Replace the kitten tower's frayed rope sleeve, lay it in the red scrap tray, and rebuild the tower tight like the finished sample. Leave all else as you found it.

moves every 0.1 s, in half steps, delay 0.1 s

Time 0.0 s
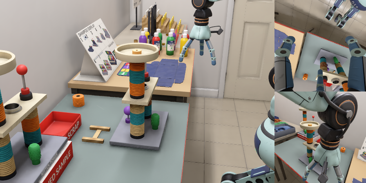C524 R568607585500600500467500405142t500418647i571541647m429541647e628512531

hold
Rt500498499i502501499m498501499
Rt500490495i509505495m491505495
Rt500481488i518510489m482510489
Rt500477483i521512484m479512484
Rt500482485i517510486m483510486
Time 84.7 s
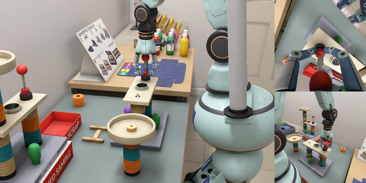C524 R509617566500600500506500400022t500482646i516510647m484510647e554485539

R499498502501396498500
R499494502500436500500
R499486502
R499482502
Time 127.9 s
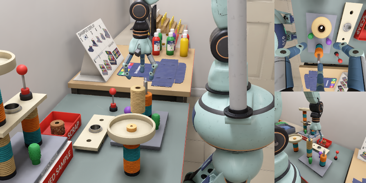C524 R503609538500600501420499560081t500451646i542524646m458525646e561483531

R488506444
R492506468
hold
hold
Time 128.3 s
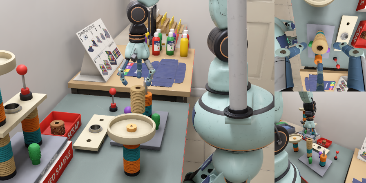C524 R500609525500600501420500560081t500451646i542524646m458525646e559483530

hold
R502522501
R504544502
R501550503
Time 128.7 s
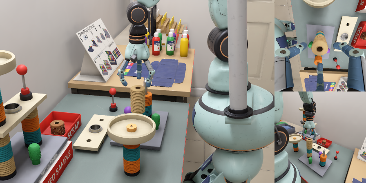C524 R501611525500600500420500560081t500451646i542524646m458525646e557484530

R502544501
R502526501
hold
hold
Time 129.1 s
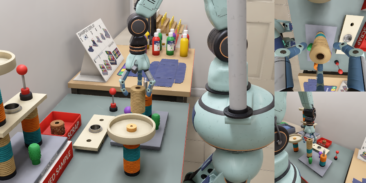C524 R501620525500600500420500560081t500451646i542524646m458525646e549486530

Rt500506500i495497500m505497500
Rt500512500i489494500m510494500
Rt500512500m510494500
Rt500512500i490494500m510494500
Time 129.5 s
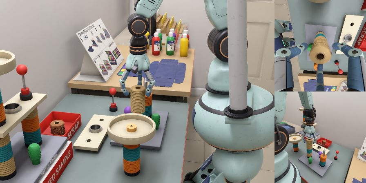C524 R501620525500600500420500560072t500456646i538522646m461522647e549486530

Rt500512500i490494500m510494500
Rt500512500i490494500m510494500
Rt500501499i498499499m501499499
Rt500504497i494496497m506496497
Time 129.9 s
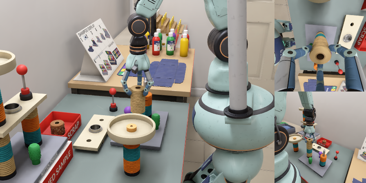C524 R501620525500600500420500560051t500467647i529517647m471517647e550486530

Rt500508496i489493495m511493495
Rt500510497i488492496m512493496
hold
hold
R500476500
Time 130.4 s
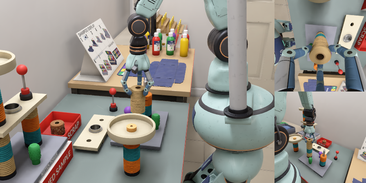C524 R501620525500600500420500560050t500467646i529517646m471517646e549486530

R500452504
R505440528
R510444555
R516466577
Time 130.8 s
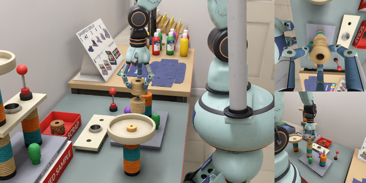C524 R501612528500600500420500560050t500467646i529517646m471517646e558484530

R518488591
R520500597
R519502599
R519502594
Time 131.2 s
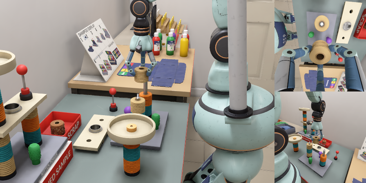C524 R505607546500600499420500560050t500467646i529517646m471517646e563482532

R518504587
R515510568
R510514546
R505510524i489492496m510494497
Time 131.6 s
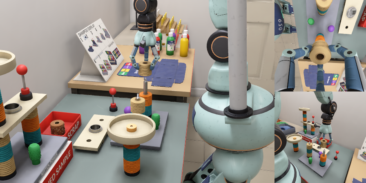C524 R509608564500600499420500560050t500467646i529517646m471517646e560483535

hold
hold
hold
R498518499
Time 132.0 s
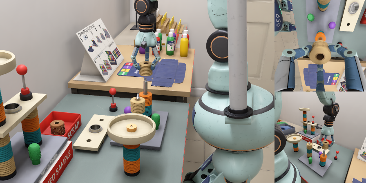C524 R509610567500600500420500560050t500467646i529517646m471517646e559484536

R496536498
R498544499
R500546500
R500552500
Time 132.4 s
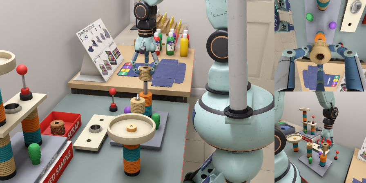C524 R509616567500600500420500560050t500467646i529517646m471517646e554485539

R500558500
R500554500
R501546498
R503534499
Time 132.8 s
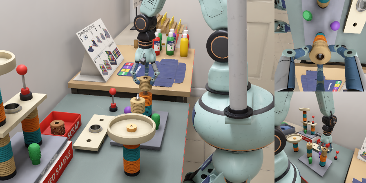C524 R509627567500600500420500560050t500467646i529517646m471517646e545490544

R502524501
R500512500i489491496m510493497
hold
hold
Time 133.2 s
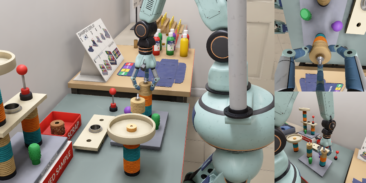C524 R509633567500600500420500560050t500467646i529517646m471517646e540492547

hold
Rt500505499i495496499m505497499
Rt500501500i499500500m501500500
Rt500498500i502501500m498501500
Rt500496500i504502500m496502500
Rt500489500i509505500m491505500
Rt500485500i513507500m487507500
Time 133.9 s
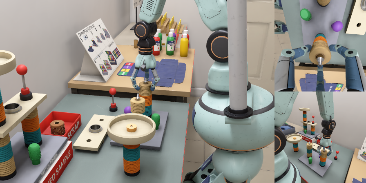C524 R509633567500600500420500560056t500464646i531518646m469518646e540492547

Rt500489500i510506500m490506500
hold
Ri502501500m498501500
hold
hold
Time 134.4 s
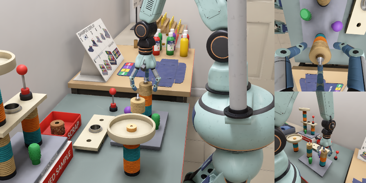C524 R509633567500600500420500560081t500451647i542524646m458524646e540492547

hold
R500470500
R496440498t500494500i505503500m495503500
R481424489500496500500t500482500i515509500m485509500
R457424478500492500500t500471500i525514500m475514500
